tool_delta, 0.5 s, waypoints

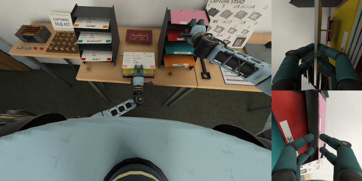R 309 355 529, 10 27 96, 3 -96 27, 12, tips 19 -14 131, 19 14 131, -19 14 131, -19 -14 131. L 19 521 386, 2 -9 100, 1 100 9, 0, tips 18 7 130, 19 -9 131, -19 -9 130, -19 7 130. Base. Head 4 67. Camera 615, 0 92 39, 100 0 0

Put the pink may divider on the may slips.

R501510535500500500499i500500500m500500500r500500500 L500509501484501499500t500487494i500527483m500528481r500479490 B500500500
